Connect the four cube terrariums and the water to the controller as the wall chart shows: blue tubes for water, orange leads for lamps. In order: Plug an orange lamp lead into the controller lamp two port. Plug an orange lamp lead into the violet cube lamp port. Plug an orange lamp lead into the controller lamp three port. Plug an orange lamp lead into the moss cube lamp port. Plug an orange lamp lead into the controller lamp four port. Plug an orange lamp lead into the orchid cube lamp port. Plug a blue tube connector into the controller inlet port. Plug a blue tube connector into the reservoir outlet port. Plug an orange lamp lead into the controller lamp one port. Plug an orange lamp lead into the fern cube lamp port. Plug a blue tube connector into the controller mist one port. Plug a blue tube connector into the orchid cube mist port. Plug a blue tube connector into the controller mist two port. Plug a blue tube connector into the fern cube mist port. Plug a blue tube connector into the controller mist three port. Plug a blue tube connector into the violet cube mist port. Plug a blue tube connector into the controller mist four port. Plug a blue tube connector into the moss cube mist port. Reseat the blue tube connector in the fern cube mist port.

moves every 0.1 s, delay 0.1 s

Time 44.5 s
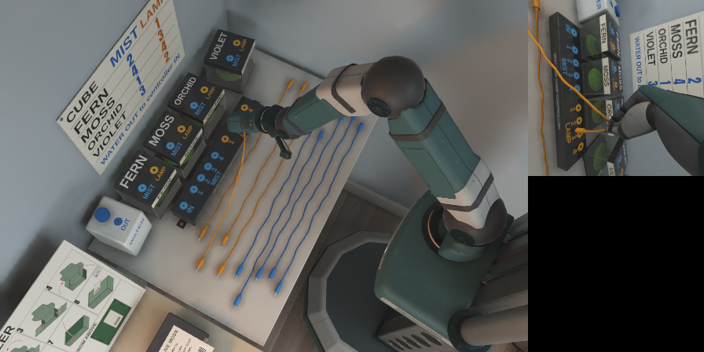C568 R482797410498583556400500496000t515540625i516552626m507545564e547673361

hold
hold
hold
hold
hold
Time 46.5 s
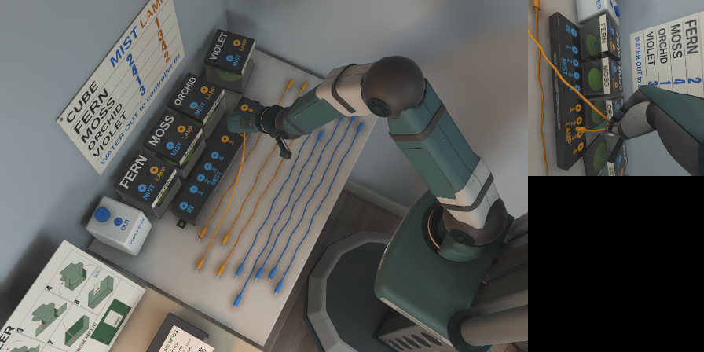C568 R482797410498583556400500496000t515540625i517552626m507545564e547673361

hold
hold
R499502505499501500500
R498504511499502500500
R497507515498503500500
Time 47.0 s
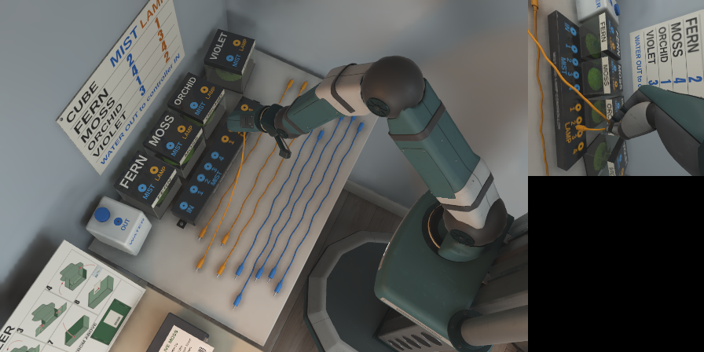C568 R482797411498583555400500497000t515540625i517552626m507545564e547674362

R496509516498504500500
R496513511498503500500
R496515504
R496514494499500500500
R497513486498499500500
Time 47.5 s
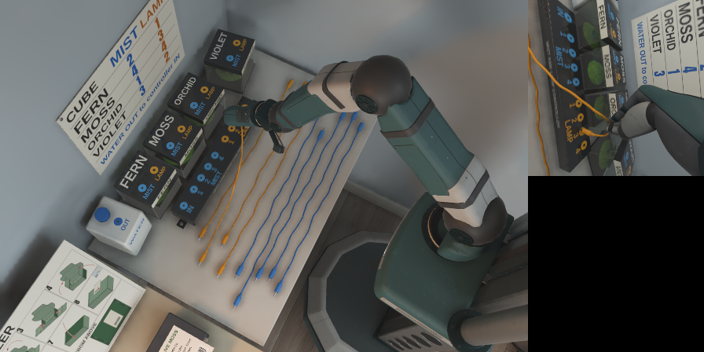C568 R480803416501585553400500502000t515540625i517552626m507545564e544679366

R497511482498499500500
R497510481498498500500
R497511481498498500500
R497512481498499500500
R497513483498499500500
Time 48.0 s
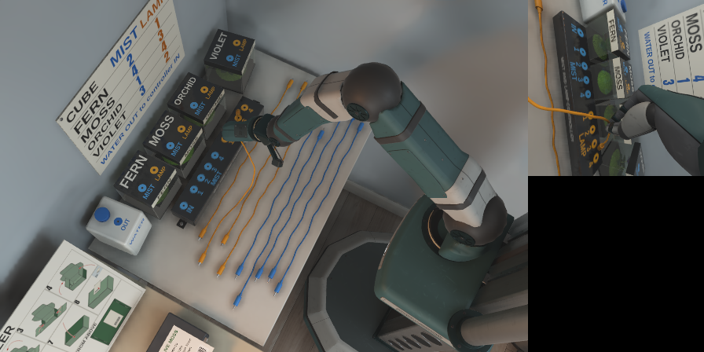C568 R478809407500587550400500499000t515540625i517552626m507545564e540682364

R497513484498499500500
R497514484498499500500
R498515484498499500500
R498516484498499500500
R498516485498499500500
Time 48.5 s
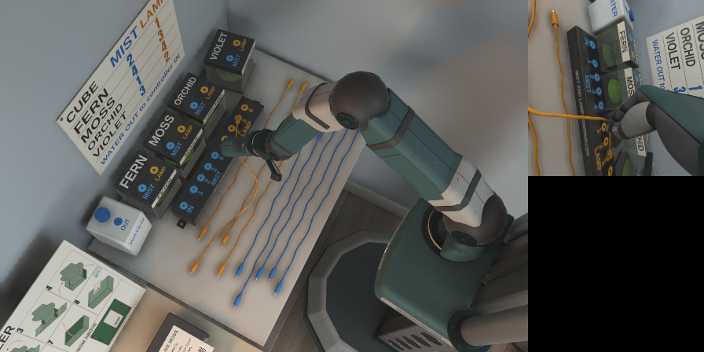C568 R477817399499589546400500497000t515540625i517552626m507545564e536686362

R498516486498500500500
R499516487498500500500
R499515488498499500500
R499514489
R499511492499500500500
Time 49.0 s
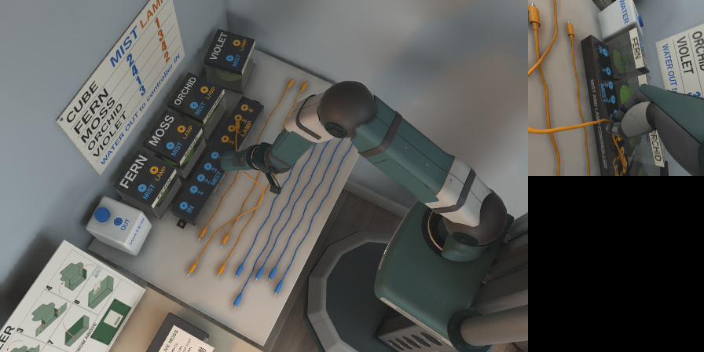C568 R477825392498590543400500496000t515540625i517552626m507545564e531692361

R500508494499500500500
hold
R500502498
hold
hold
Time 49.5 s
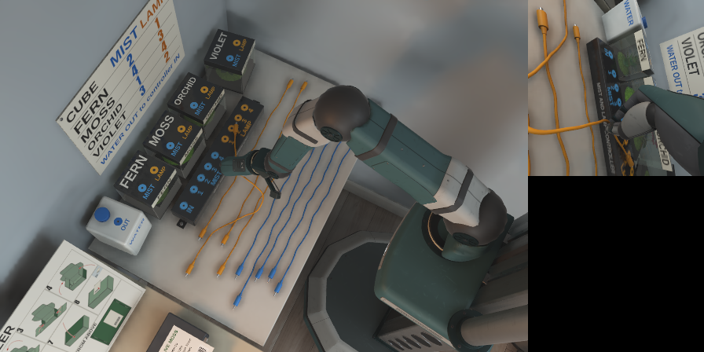C568 R477828390498591542400500496000t515540625i517552626m507545564e530695360

hold
hold
hold
hold
hold
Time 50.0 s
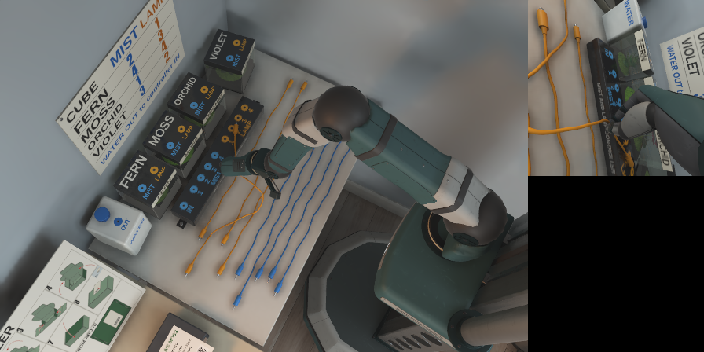C568 R477828389498591542400500496000t515540625i517552626m507545564e530695360

hold
hold
hold
R503502499501499500500
R507504499503498501500
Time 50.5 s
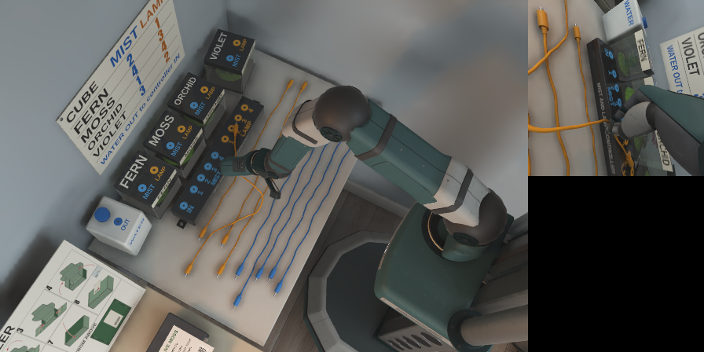C568 R477828389498591542400500495000t515540625i517552626m507545564e530695360

R511506498504497501500
R512507498505496500500
R512507499505496500500
R511506499505496500500
R509505499504497500500
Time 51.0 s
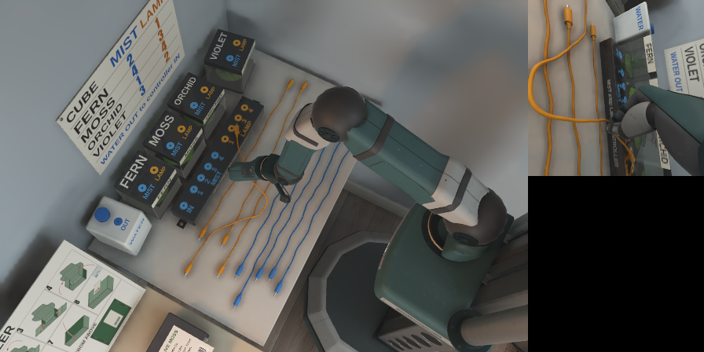C568 R482832389495587549401500489000t515540625i517552626m507545564e529697361

R506504499503498501500
R503502500
hold
hold
hold
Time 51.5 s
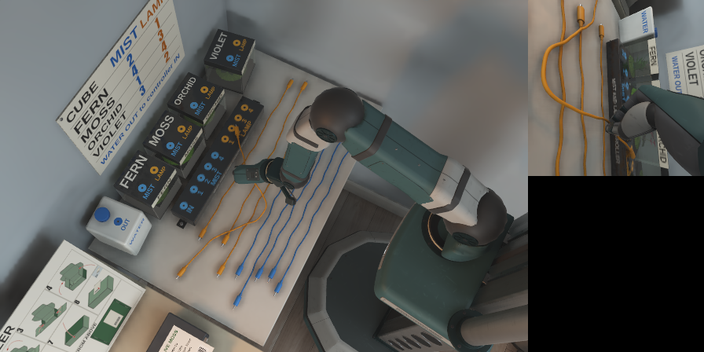C568 R484833389493585552401499487000t515540625i517552626m507545564e528699362

hold
hold
hold
hold
Rt500505498i501495498m500499501
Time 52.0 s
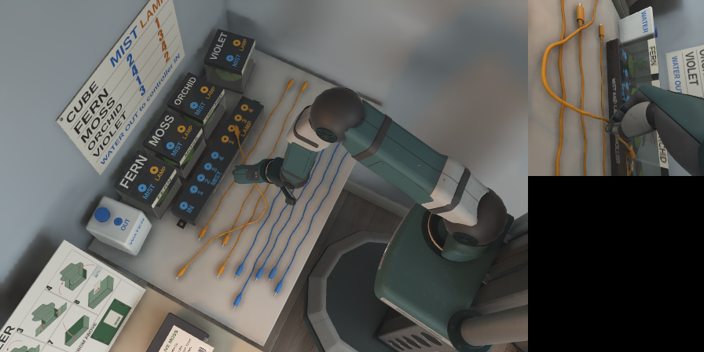C568 R484833389493585552401500487000t515540625i517552626m507545564e528699362

Rt500496499i500505500m500499505
Rt500488500i499514501m500498508
Rt500487500i499514500m500499508
Rt500489500i498517498m500500506
Rt500494500i499508499m500500502
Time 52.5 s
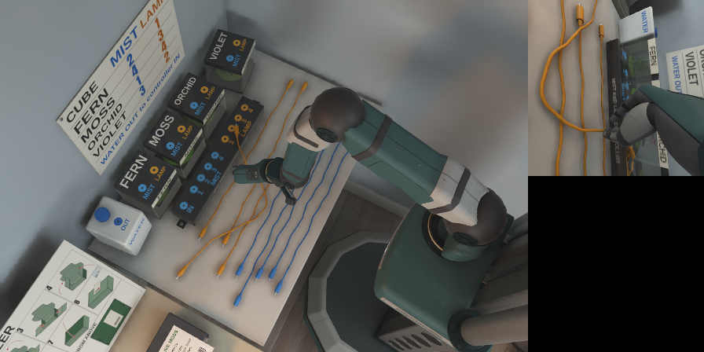C568 R484833389493585552401500487009t515529625i516562626m507543572e528699362

Rt500498500m500501502
hold
Ri500499500
hold
hold
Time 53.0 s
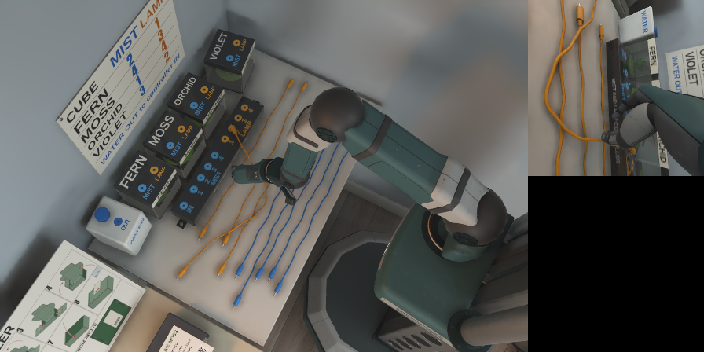C568 R484833389493585552401500487016t515525625i515568625m507544574e528699362

hold
hold
hold
R501492500
R501482501501500500500
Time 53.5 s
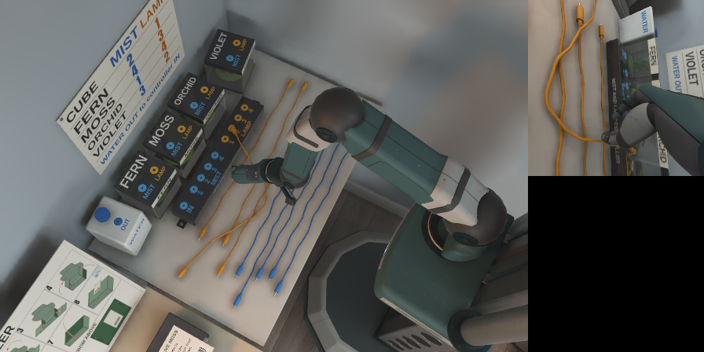C568 R484833389493585552401500487016t515525625i515568625m507544574e528699362

R501473504502499500500
R501470507504498500500
R502471509505498500500
R502474509505498501500
R502480508505498501500
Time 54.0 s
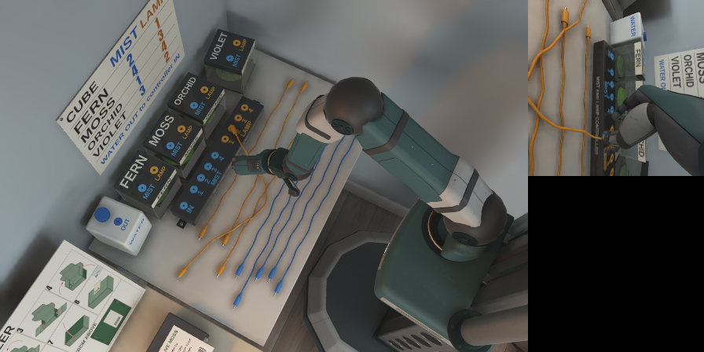C568 R485818392491582557401500484016t515525625i515568625m507544574e534688361

R501487506
R501493504502499500500
hold
R501499501
hold
hold
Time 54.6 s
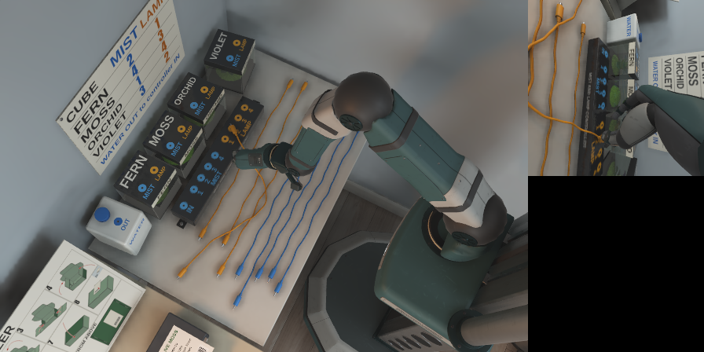C568 R485813394489579561402500482016t515525625i515568625m507544574e537684360

R500500500
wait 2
Rt500499500i500502500
Rt499492502i499511502
Rt500478502i500521502
Rt500471500i500531499
Rt501471497i501525497
Ri500516496
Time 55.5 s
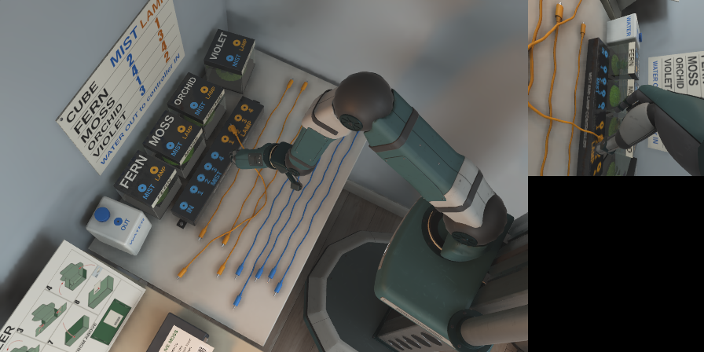C568 R485813394489579561402500483053t515501626i515595627m507544575e537684360

Ri500507498
Ri500503499
hold
hold
hold
R499501504500501500500t500515501i500489501
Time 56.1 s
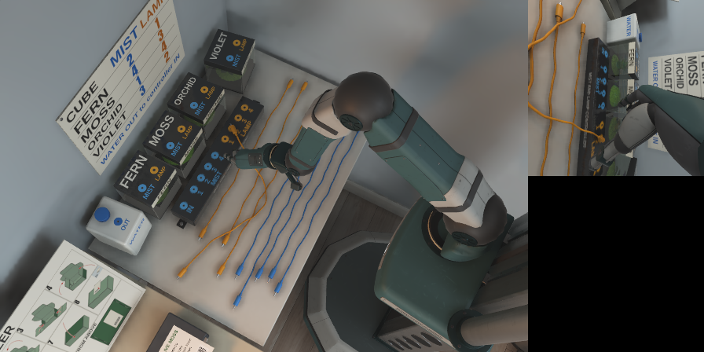C568 R485813394489579561402500483072t515488623i515606624m507544575e537684360

R497501508t500516500i500489502
R496502511500501500500t500515498i500487501
R495502513501502501500t500510492i500488491
R495502514t500512484i500489489
R495502514501502500500i501489483
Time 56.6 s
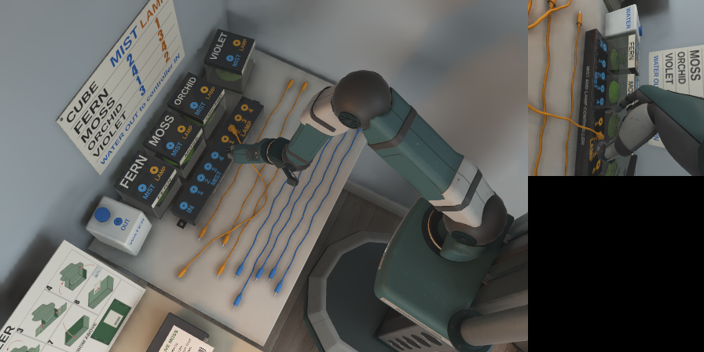C568 R483814399490578561401499485041t516508620i515585622m507544575e537685362

R495502514500502500500t500511490i501490489
R495502514t501511496i501490494
R495502514501502501500t501510498i501490498
R495502514t501503499i501495499
R495503514501501500500i501495500
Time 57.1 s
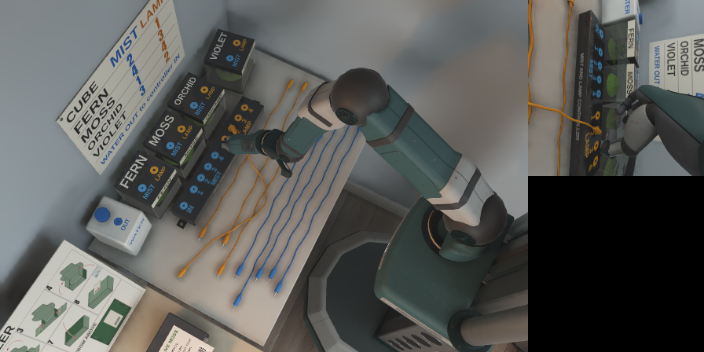C568 R480815406491578562401499488017t517524607i517570608m507544575e536688365

R495503514500502500500
R495503514t500502500
R496503514501501500500t500503500i500499500
R496503514501501501500t500501500i500498499m500499499
R495504513501502501500t500503499i500496498m500499497
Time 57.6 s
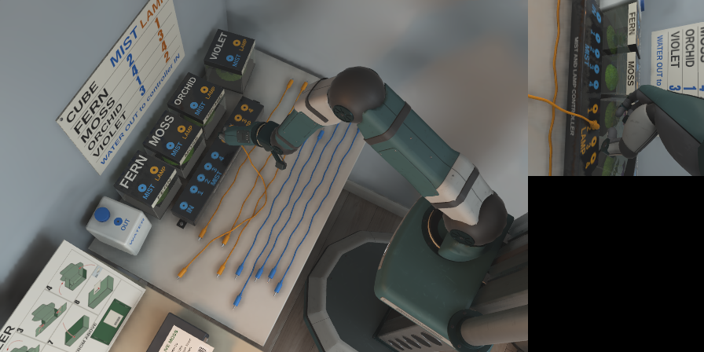C568 R478817414493577563400499490015t517526606i518567608m507544575e536691368

R495506513t500501500i500499500m499500500
R495506512t500501500i500502501
R497508510500501500500m500500502
R498509506
R499507503
